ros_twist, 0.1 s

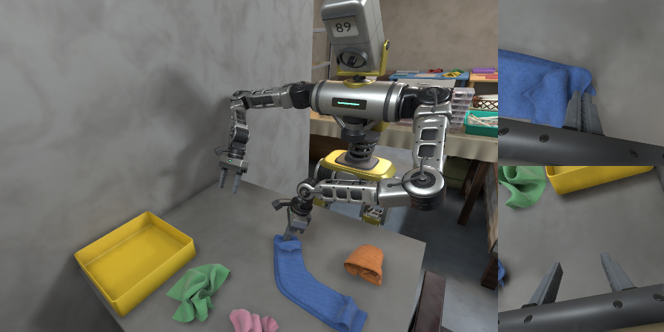R 436 -311 135, 50 4 -86, 7 -100 0, 60. L 415 -47 19, 21 -26 -94, -78 -62 0, 3. Base. Camera 943 330 637, -63 -63 -45, -68 73 -8

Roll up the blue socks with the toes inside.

right_twist: {linear: {x: 0.000, y: 0.000, z: 0.000}, angular: {x: 0.00, y: 0.00, z: 0.00}}
right_gripper: {position: 0.060}
left_twist: {linear: {x: 0.018, y: 0.019, z: 0.055}, angular: {x: -0.27, y: 0.37, z: 0.04}}
left_gripper: {position: 0.004}
cmd_vel: {linear: {x: 0.000, y: 0.000}, angular: {z: 0.00}}
